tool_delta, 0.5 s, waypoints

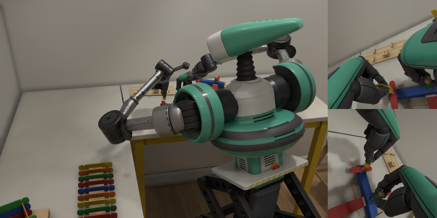R 98 746 1439, -3 100 7, -76 -7 64, 4, tips 14 36 123, 24 55 125, 6 54 125, -10 43 56, -22 42 50. L 5 736 1431, 11 98 15, 37 10 -92, 0, tips 15 -41 124, 17 -52 126, 7 -45 62, -10 -43 56, -22 -42 51. Base. Camera 828, 0 50 87, 100 -1 0

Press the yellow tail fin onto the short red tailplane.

R500503504498497499496t501514495i498491496m500492496r500500500l501499501 L501500499500500500500t505474488i505527486m500501501r500501500l501501500 B500500500
